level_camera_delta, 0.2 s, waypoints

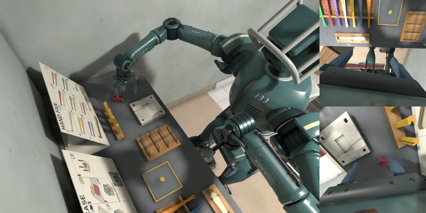R -138 881 728, 0 100 -1, -97 0 -25, 80. L 231 698 302, 0 100 0, -32 0 95, 110. Base. Camera 1768, 3 81 59, 100 -4 0

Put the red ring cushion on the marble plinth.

R465518523500525501500 L500500500 B500500500
